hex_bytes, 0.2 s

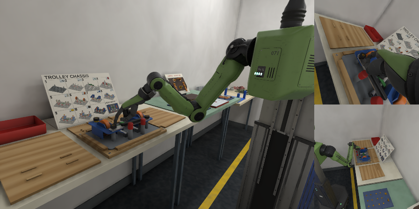R -106 289 721, 0 100 2, -100 -1 9, 0, tips 33 78 94, 29 110 121, 5 40 64, -10 37 59. Base. Camera 383, 2 26 97, 100 -6 0

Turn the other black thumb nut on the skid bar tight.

86877482382082D7B7FFF800800800800800800800800800800800800800800800
